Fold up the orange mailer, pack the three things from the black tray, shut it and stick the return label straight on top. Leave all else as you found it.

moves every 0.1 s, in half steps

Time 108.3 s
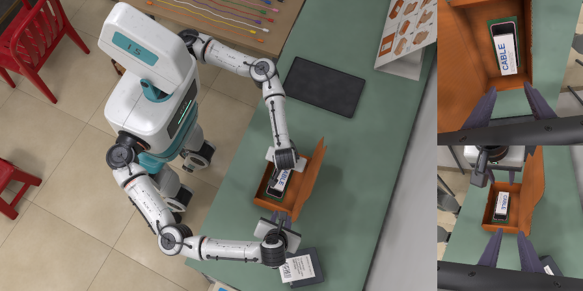C568 R534835323520580557591506459032e451806300 L545854382515593534408501539060e521791432

R524494510533502487500 L524420558e507422550
R524496510533502487500 L526424556499498502500e503434551
R527496508533502489500 L531426554496498505500e502442553
R525494508533502489500 L539444544486498510500e507458557
R525492508533504489500 L545466529478498516500e514484557
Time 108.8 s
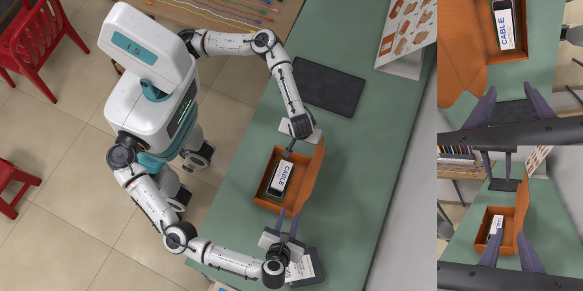C568 R541833325529556578591509460032e454812302 L554836396510596527407499538060e523774447

R525494508533504489500 L548488515473498519500
R525492506533502487500 L547500504471496518500
R525492508533506487500 L544506499471496518500
R525490508531510487500 L542506499471498518500
R522492503531510489500 L540506498469498518500
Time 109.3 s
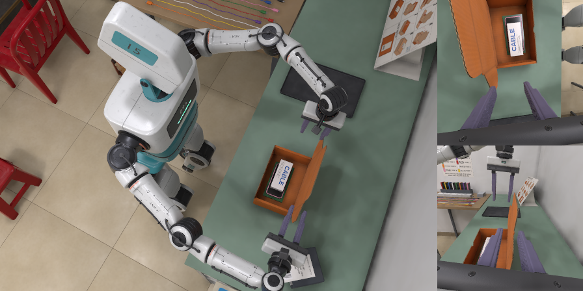C568 R548831327539526589590511458032e457818306 L566836397492600500407492537060e528779457

R522492503531510489500 L540506498469498518500
R524492503531512487500 L542506499471496518500
R523492501531512489500 L542506499470496516500
R513494500519508493500 L543504497467496511500
R504496501507502498500 L542504501468494507500
